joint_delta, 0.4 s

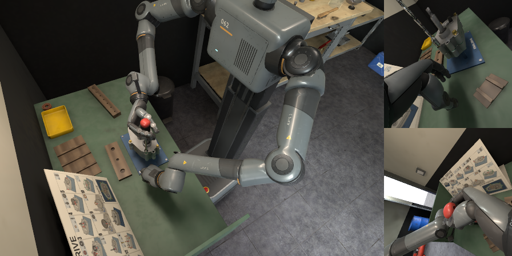R joints 25 59 -62 116 8 4 147, 482 15 1146, -16 99 -1, 92 15 -35, 3, tips 14 33 125, 24 53 125, 6 51 125, -13 56 122. L joints 52 47 -86 91 87 -27 -33, 513 70 880, 0 0 -100, -22 97 0, 58, tips 16 -9 124, 27 -84 125, 6 -84 125, -13 -40 67. Torso joints 842. Base. Camera 698 393 1807, -42 -39 -82, -77 62 10

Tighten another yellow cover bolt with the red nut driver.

R194172698542223216476497t505521493i500494497m500496498r500496498 L500503499504497502503501t500500500i501500500m500500500r500500500 B500500500
